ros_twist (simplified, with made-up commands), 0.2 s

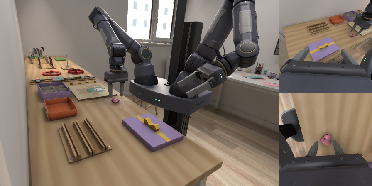R 361 -79 825, 0 0 -100, 98 -20 0, 50. L 349 293 955, 58 -58 -57, -70 -71 0, 110. Base. Camera 869 554 1115, -70 -64 -32, -69 72 7

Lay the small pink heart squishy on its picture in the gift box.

right_twist: {linear: {x: -0.002, y: 0.001, z: -0.080}, angular: {x: -0.01, y: -0.01, z: 0.00}}
right_gripper: {position: 0.051}
left_twist: {linear: {x: 0.000, y: 0.000, z: 0.000}, angular: {x: 0.00, y: 0.00, z: 0.00}}
left_gripper: {position: 0.110}
cmd_vel: {linear: {x: 0.000, y: 0.000}, angular: {z: 0.00}}
